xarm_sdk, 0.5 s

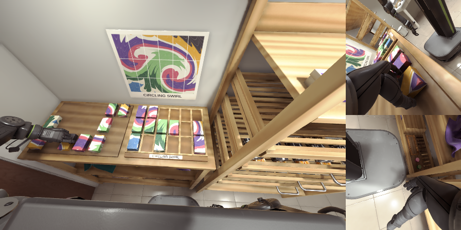R 82 -216 513, -49 -34 -80, 66 46 -60, 81, tips 13 -10 103, 18 89 104, 3 90 105, -11 90 102, -24 88 86. L 378 551 890, 21 1 -98, -2 100 0, 40, tips 12 -3 105, 12 -75 105, 5 -37 62, -8 -33 55, -18 -33 50. Base. Camera 126 5 1488, 60 3 -80, 5 -100 0
right.set_servo_cartesian([82.0, -215.6, 512.6, -143.1, 0.1, 124.9])
right.set_gripper_position(850)
right.move_thumb(12.6, -10.4, 103.3)
right.move_index(17.7, 89.1, 104.2)
right.move_middle(3.3, 89.7, 105.3)
right.move_ring(-10.5, 90.0, 102.2)
right.move_little(-23.7, 87.9, 85.7)
left.set_servo_cartesian([377.7, 551.2, 889.9, 179.9, 11.9, -178.6])
left.set_gripper_position(424)
left.move_thumb(12.4, -3.2, 104.6)
left.move_index(12.4, -75.3, 105.3)
left.move_middle(5.3, -36.8, 62.1)
left.move_ring(-8.0, -33.4, 55.2)
left.move_little(-17.9, -33.0, 50.3)
base.move(0.0, 0.0, 0.0)

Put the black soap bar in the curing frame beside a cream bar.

right.set_servo_cartesian([82.0, -215.7, 512.5, -143.1, 0.0, 124.9])
right.move_thumb(12.5, -10.3, 103.3)
right.move_index(17.8, 89.0, 104.3)
right.move_ring(-10.6, 89.9, 102.2)
right.move_little(-23.7, 87.8, 85.8)
left.set_gripper_position(182)
left.move_thumb(13.3, -14.7, 104.6)
left.move_index(13.3, -61.8, 105.4)
left.move_middle(5.3, -37.0, 61.9)
left.move_ring(-8.0, -34.4, 54.2)
left.move_little(-17.9, -33.0, 49.4)
base.move(0.1, 0.1, 0.0)
